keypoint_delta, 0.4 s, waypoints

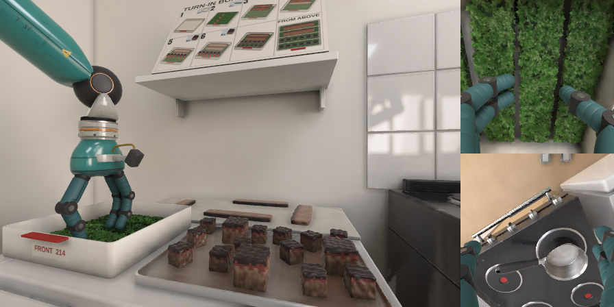R 351 -162 -35, 0 100 0, -69 0 72, 126, tips 0 -75 146, 12 74 147, -12 74 147. L -223 123 386, 0 100 0, -31 0 -95, 51, tips 0 34 145, 12 -34 146, -12 -34 146. Base. Head 46 0. Camera 1007, 0 0 100, 100 0 0

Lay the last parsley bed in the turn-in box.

R501499500499500500499501500 L499464502500500493503500502t500500500i500500500m500500500 B500500500 E500500
